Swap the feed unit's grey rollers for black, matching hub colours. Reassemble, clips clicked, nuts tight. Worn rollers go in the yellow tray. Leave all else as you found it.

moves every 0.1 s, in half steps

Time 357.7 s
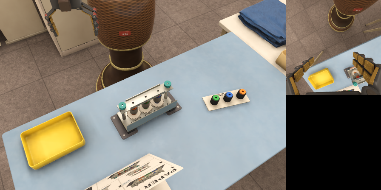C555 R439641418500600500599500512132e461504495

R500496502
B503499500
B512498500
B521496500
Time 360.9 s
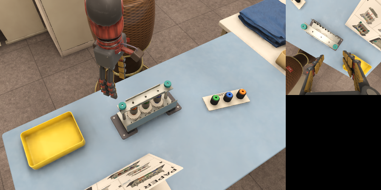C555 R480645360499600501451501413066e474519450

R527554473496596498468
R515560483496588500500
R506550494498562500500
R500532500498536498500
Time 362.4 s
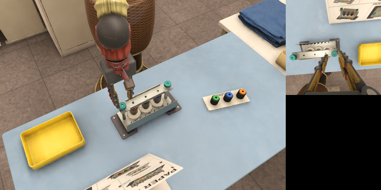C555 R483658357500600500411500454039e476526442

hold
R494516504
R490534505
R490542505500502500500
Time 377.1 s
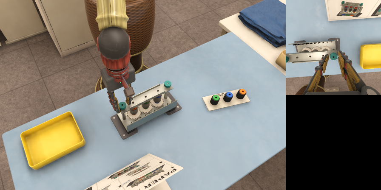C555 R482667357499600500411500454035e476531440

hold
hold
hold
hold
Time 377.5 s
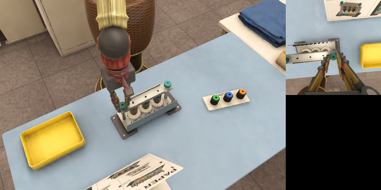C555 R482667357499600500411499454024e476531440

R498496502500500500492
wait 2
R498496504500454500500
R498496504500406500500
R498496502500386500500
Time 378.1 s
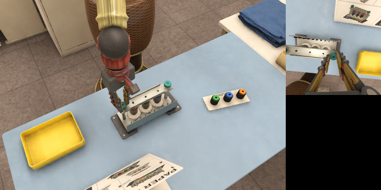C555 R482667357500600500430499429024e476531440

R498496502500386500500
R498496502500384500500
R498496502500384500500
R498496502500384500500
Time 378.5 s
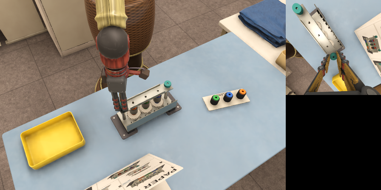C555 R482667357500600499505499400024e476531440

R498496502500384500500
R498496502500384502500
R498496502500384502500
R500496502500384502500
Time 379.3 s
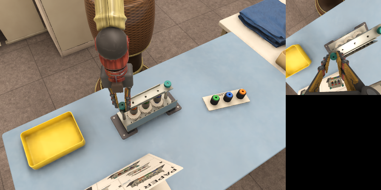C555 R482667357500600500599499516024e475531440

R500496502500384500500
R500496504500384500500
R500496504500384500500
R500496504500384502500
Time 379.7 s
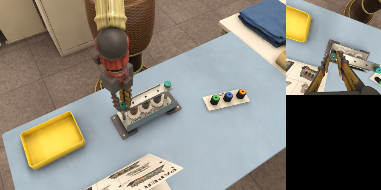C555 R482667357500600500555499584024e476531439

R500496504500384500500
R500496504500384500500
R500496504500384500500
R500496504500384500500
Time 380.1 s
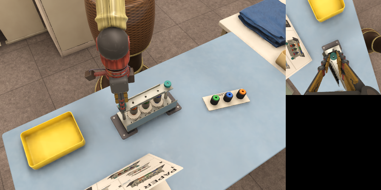C555 R482667357500600500474500597024e476531439

R498496504500384500500
R498496504500384500500
R498496504500390500512
R498496504500426500500
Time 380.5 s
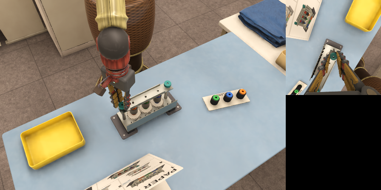C555 R482667357500600500412500547024e476531440

R498496504500466500500
R498496504500490500500
hold
hold
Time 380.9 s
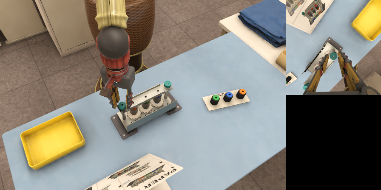C555 R482667357500600500405500532036e476531440

hold
hold
hold
R498496502500546500500
R498496502500592500500
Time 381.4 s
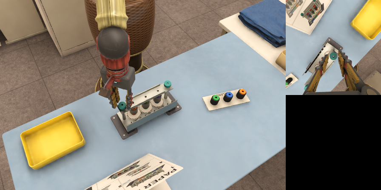C555 R482667357500600501410500543036e476531440

R498498500498614500500
R498498500498616500500
R500496502500616500500
R498496502500616500500
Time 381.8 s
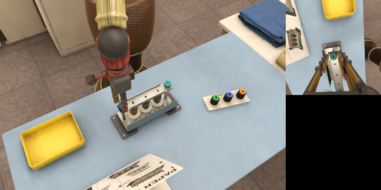C555 R482667357500600500471500596036e476531440

R498496502500616500500
R498498502500616498500
R498496502500616498500
R498496502500616500500
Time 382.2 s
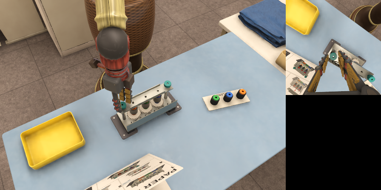C555 R482667357500600500552499586036e476531439

R498496502500616500500
R498498502500616500500
R498498504500616500500
R498496504500616500500
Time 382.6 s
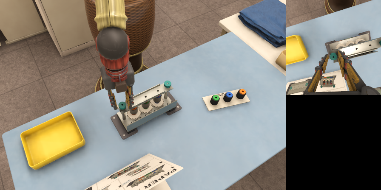C555 R482667357500600500598500519036e476531439

R498496504500616500500
R498496502500616500500
R500498502500616500500
R500496502498614500500
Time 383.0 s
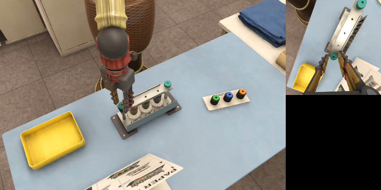C555 R482667357500600500580500440036e476531440

R498496504498614500500
R498496504498616498500
R500498504500616498500
R500498502500616498500
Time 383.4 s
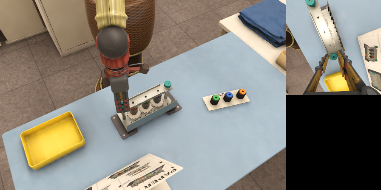C555 R482667358500600500509500400036e476531440

R500496502500616500500
R498496502500616500500
R500496502500616500500
R500498502500608500483
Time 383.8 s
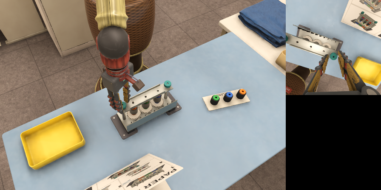C555 R482667357500600500432500427036e476531440

R500496502500574500500
R498496502498536500500
hold
hold
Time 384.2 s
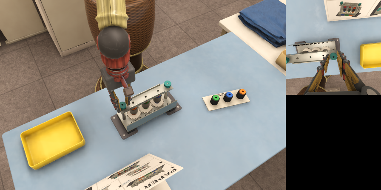C555 R482667357500600500411499455025e476531440

Re501500480
hold
R498496502500500500492
hold
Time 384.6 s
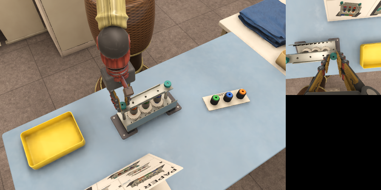C555 R482667357500600500411499455024e476530439

hold
R498496502500454500500
R498496502500406500500
R498496502500384500500
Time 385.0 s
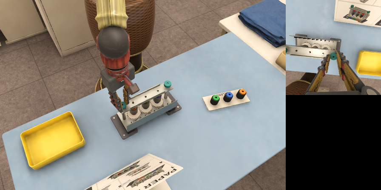C555 R482667357500600500430500429024e476530439

R498496502500384500500
R498496502500384500500
R500496502500384500500
R500496502500384500500
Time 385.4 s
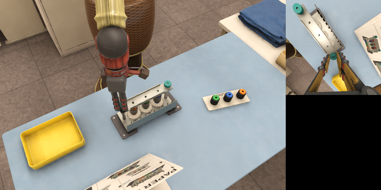C555 R482667357500600500506500400024e476530440

R500496502500384502500
R500496502500384502500
R500496502500384500500
R500496502502384500500
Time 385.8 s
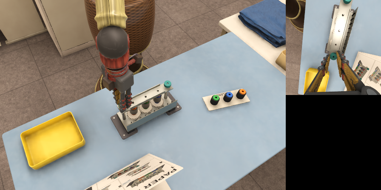C555 R482667357500600499578500438024e476530440

R500496504502384500500
R500496504500384500500
R500496504500384500500
R500496504500384500500
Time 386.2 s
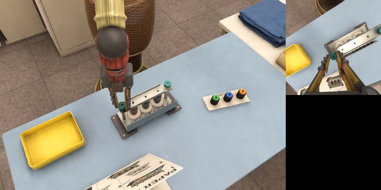C555 R482667357501600500599500516024e475530439

R500496504500384502500
R500496504500384502500
R500496504500384502500
R500496504500384502500
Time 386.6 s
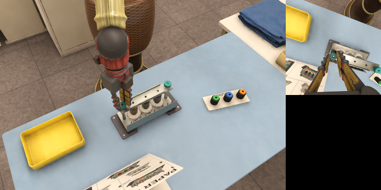C555 R482667357501600500554500584024e476531439

R498496504500384502500
R498496504500384502500
R498496504500384500500
R498496504500384500500
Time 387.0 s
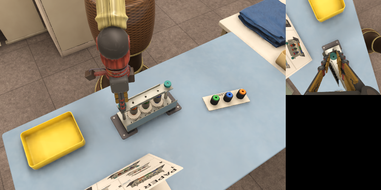C555 R482667357500600500474500597024e476531439

R498496504500384500500
R498496504500384502500
R498496504500392502512
R498496504500426500500
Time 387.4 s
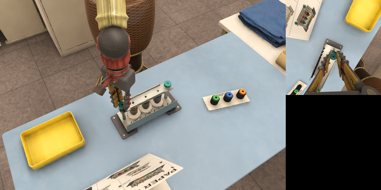C555 R482667357500600500412500547024e476531440

R498496502500466500500
R498496502500490500500
hold
hold
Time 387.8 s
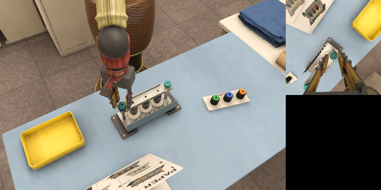C555 R482667357500600500405500532036e476531440

hold
hold
hold
R498498502500546500500
R498498502500592500500
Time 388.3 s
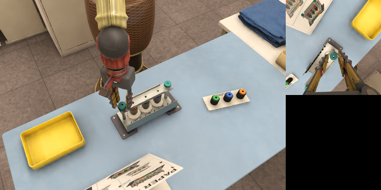C555 R482667357500600500410500543036e476531439

R498496502500614500500
R498496502500616500500
R498496502500616500500
R498498502500616500500
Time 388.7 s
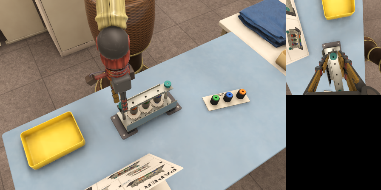C555 R482667357500600501471499596036e476531439

R498496502500616500500
R498496502500616500500
R498496502498616500500
R498498502498616500500
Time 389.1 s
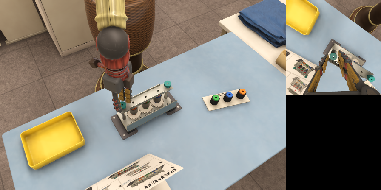C555 R482667357500600500552500586036e476531439

R498498502500616500500
R498496502500616498500
R498496502500616498500
R498496504500616500500
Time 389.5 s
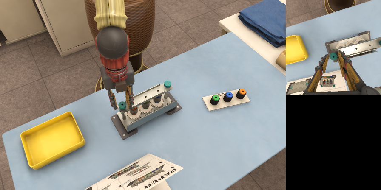C555 R482667357500600500598500519036e475531439

R498496504500616500500
R500496504500616500500
R500498502500616500500
R498498502500614500500
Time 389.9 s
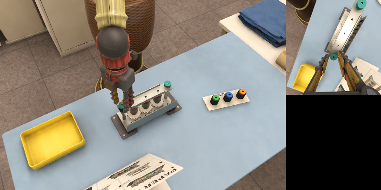C555 R482667357500600500580500440036e476531439

R498498502498614498500
R498496504498616498500
R500496504500616500500
R500496502500616500500
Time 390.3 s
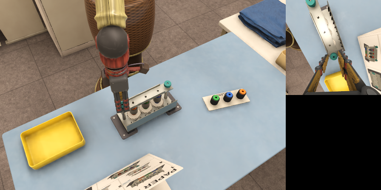C555 R482667358500600500509500400036e476531440

R500496500500616500500
R500496502500616500500
R500496502500616500500
R498498502498608500483
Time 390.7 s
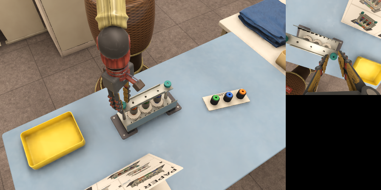C555 R482667357499600500432500427036e476531440

R498498502498574500500
R498496502500534500500
R500496502500510500500
hold
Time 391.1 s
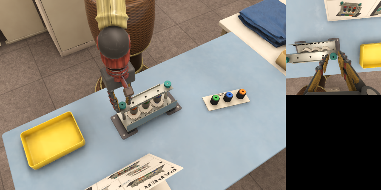C555 R482667357499600500411499454031e476531440

hold
hold
hold
R498496502500500498492
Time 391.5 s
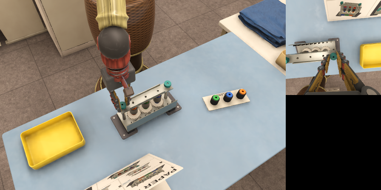C555 R482667357499600500411499454024e476531440

hold
R498496502500500500500
hold
hold
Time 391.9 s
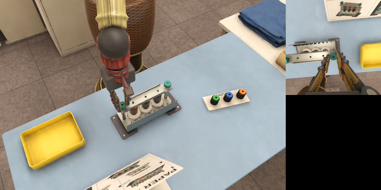C555 R482667357500600500411500454024e476531440

R498496502500456500500
R498496502500414500504
R498496502500394500500
R498494502500394500500
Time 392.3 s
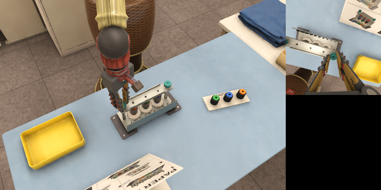C555 R482667357500600500443500418024e476531440

R498494502500392500500
R498494502500392500500
R498494502500392500500
R498494502500392500500
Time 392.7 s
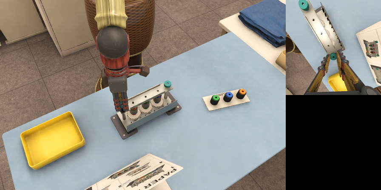C555 R482667357500600500517500401024e476531440

R498494502500392500500
R498494502500392500500
R500492502500392500500
R500492502500392500500
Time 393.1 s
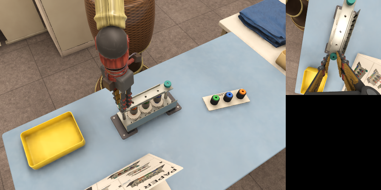C555 R482667357500600500581500442024e475531440

R500492502500392500500
R500492502500392500500
R500492502500392500500
R500492504500392500500
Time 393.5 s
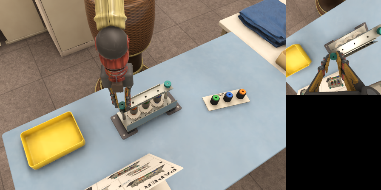C555 R482667357501600500599499516024e475531440

R500492504500392500500
R500492504500392500500
R500490504500394500500
R500492502500394500500
